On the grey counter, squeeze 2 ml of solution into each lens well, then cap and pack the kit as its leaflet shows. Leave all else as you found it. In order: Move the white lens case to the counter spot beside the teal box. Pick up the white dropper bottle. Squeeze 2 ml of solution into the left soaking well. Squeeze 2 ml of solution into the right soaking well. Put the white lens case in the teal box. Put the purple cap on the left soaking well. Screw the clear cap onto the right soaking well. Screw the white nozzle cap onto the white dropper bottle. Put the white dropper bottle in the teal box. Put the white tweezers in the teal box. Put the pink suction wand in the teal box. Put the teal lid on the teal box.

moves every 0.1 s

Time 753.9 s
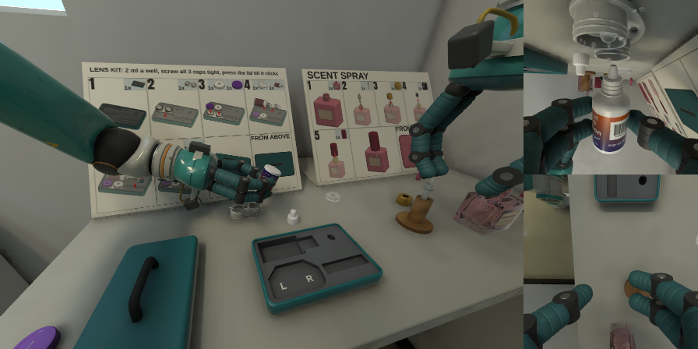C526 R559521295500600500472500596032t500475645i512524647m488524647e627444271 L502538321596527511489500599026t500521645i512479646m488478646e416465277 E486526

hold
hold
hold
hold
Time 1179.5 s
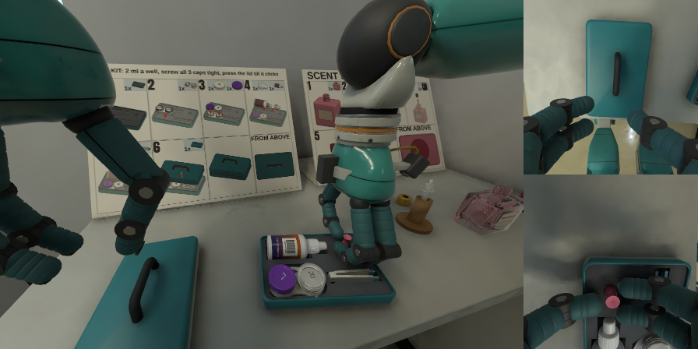C526 R530549295502600492511492401011t500485628i512514631m488512630e603481298 L470525274500600500597500522030t500524646i512477647m488477647e422412259 E486526

hold
Rt500498502
hold
R500496500t500496502i500502500m500504501
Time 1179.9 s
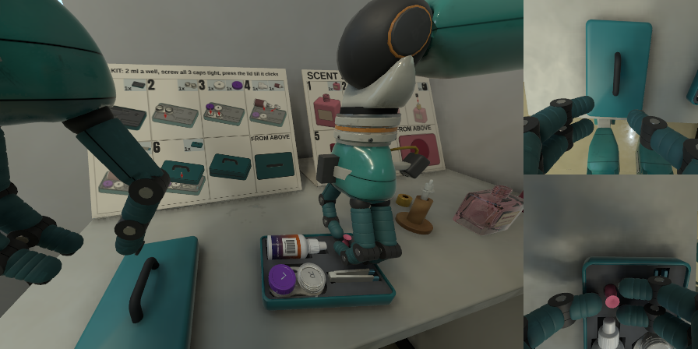C526 R530548295502600492511492401012t500484629i512514631m488512630e603481298 L470525274500600500597500522030t500524646i512477647m488477647e422412259 E486526

R500488500t500495502
R500479501t500498501m500504501
R500473501t500500499
R504468499500501500500t500502499
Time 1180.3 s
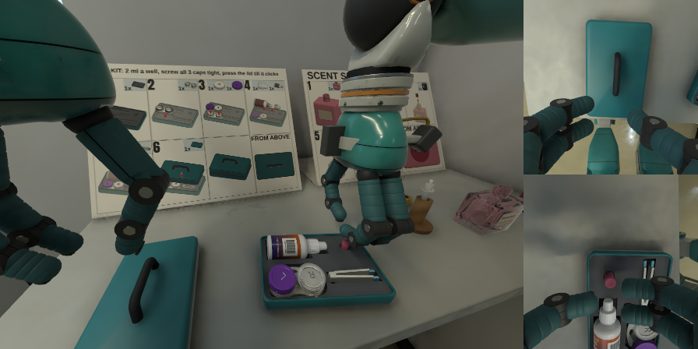C526 R530539295501600492511492401018t500481630i512516631m488516631e603476298 L470525274500600500597500522030t500524646i512477647m488477647e422412259 E486526

R511464496500502500500m500501500
R521464493501505500500
R532469490502507500500
R532479490502507500500
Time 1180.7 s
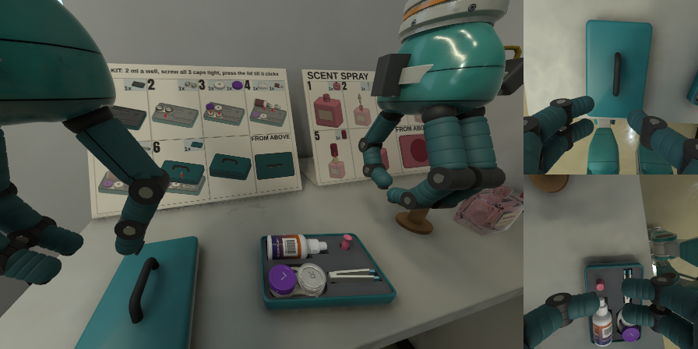C526 R541525291501600495503495400017t500482630i512516631m488516631e613465292 L470525274500600500597500522030t500524646i512477647m488477647e422412259 E486526

R521489493
R511494496500502500500
R508495498500502500500
R508495498500502499500
